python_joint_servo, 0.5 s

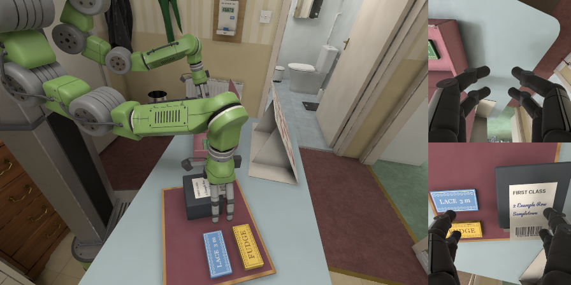R joints 21 -9 70 45 51 -135 -66, 494 -356 115, 0 1 -100, -9 100 1, 126, tips 18 -73 146, 18 73 146, -18 73 146, -18 -73 146. L joints 4 -37 86 59 39 -115 -56, 499 221 139, 26 0 -96, 0 100 0, 31, tips 18 25 146, 18 -22 146, -18 -22 146, -18 22 146. Torso joints 747. Base. Camera 428 -687 553, 12 79 -61, 99 -10 6
right.servo_j([0.369, -0.157, 1.227, 0.781, 0.882, -2.350, -1.157])
right.gripper.move(0.126)
right.move_thumb(0.018, -0.073, 0.146)
right.move_index(0.018, 0.073, 0.146)
right.move_middle(-0.018, 0.073, 0.146)
right.move_ring(-0.018, -0.073, 0.146)
left.servo_j([0.068, -0.637, 1.504, 1.037, 0.685, -2.004, -0.974])
left.gripper.move(0.031)
left.move_thumb(0.018, 0.025, 0.146)
left.move_index(0.018, -0.022, 0.146)
left.move_middle(-0.018, -0.022, 0.146)
left.move_ring(-0.018, 0.022, 0.146)
torso.move(0.747)
base.move(0.000, 0.000, 0.000)

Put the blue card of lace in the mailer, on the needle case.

right.servo_j([0.584, 0.096, 1.034, 0.690, 0.831, -2.287, -1.443])
left.servo_j([0.069, -0.638, 1.504, 1.038, 0.685, -2.004, -0.975])
left.gripper.move(0.034)
left.move_index(0.018, -0.025, 0.147)
left.move_middle(-0.018, -0.025, 0.147)
left.move_ring(-0.018, 0.025, 0.147)
